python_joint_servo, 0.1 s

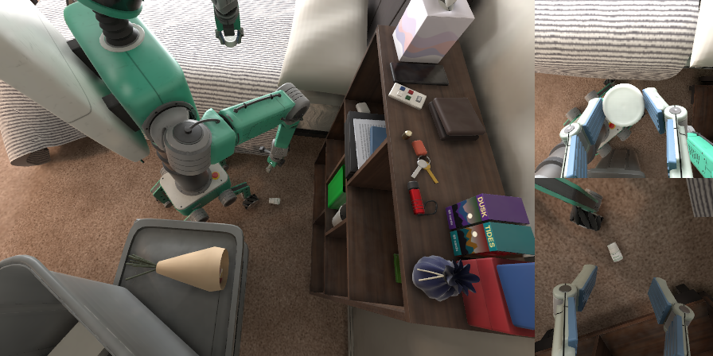R joints 77 -4 5 79 -43 -1 -55, 376 -208 425, -5 9 -99, 98 19 -3, 58. L joints 140 3 67 112 -57 -80 150, 357 48 1020, 19 32 -93, 87 -50 0, 43. Torso joints 240. Base. Camera -15 -619 1582, 26 30 -92, 79 -61 3
right.servo_j([1.338, -0.070, 0.084, 1.372, -0.747, -0.010, -0.965])
right.gripper.move(0.058)
left.servo_j([2.446, 0.058, 1.168, 1.950, -0.990, -1.396, 2.611])
left.gripper.move(0.043)
torso.move(0.240)
base.move(0.000, 0.000, 0.000)

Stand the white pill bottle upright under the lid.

right.servo_j([1.214, -0.207, -0.155, 1.284, -0.729, 0.178, -1.054])
left.servo_j([2.444, 0.056, 1.166, 1.951, -0.991, -1.393, 2.613])
left.gripper.move(0.033)
torso.move(0.241)
